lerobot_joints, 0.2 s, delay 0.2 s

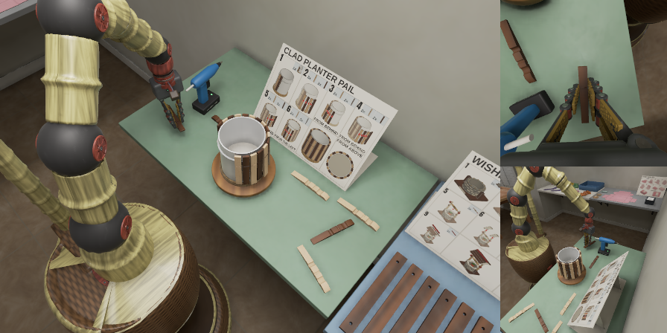R joints -36 15 20 106 -5 42 -34, 443 285 56, -2 -8 -100, -96 28 0, 18. Torso joints 128. Base. Camera 23 -472 1001, 40 38 -83, 69 -72 0
{"j1.pos": -36.3, "j2.pos": 15.5, "j3.pos": 20.3, "j4.pos": 105.6, "j5.pos": -4.6, "j6.pos": 42.4, "j7.pos": -34.2, "grip.pos": 14, "t1.pos": 127.9, "forward.pos": 0.0, "left.pos": 0.0, "turn_left.pos": 0.0}

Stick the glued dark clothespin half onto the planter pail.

{"j1.pos": -43.3, "j2.pos": 17.6, "j3.pos": 19.2, "j4.pos": 104.8, "j5.pos": -26.4, "j6.pos": 61.9, "j7.pos": -31.5, "grip.pos": 12, "t1.pos": 127.8, "forward.pos": 0.0, "left.pos": 0.1, "turn_left.pos": 0.0}
